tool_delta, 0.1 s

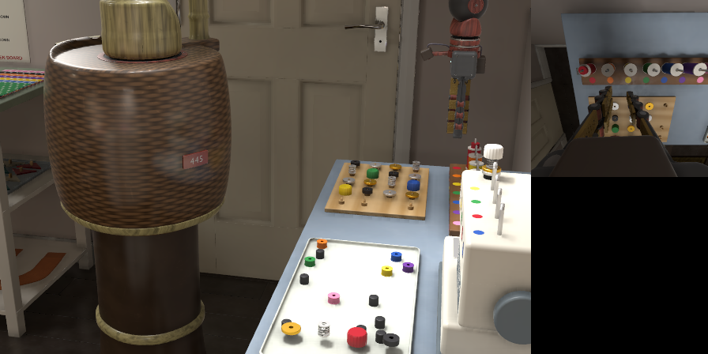R 436 456 1597, 0 100 0, -20 0 -98, 29. Base. Camera 608, 0 34 94, 100 1 0

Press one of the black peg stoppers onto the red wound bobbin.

R470550510499499498500 B500500500
